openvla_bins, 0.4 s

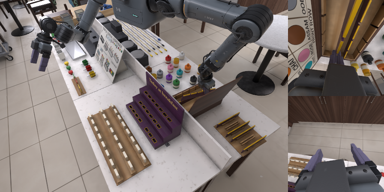R -543 -160 898, -40 88 27, -72 -48 51, 94. L 387 -31 1097, 27 56 79, -48 -63 61, 3. Base. Camera 922, -6 -68 -73

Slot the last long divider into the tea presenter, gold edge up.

128 128 128 128 128 128 255 127 135 133 147 155 101 0 128 128 128
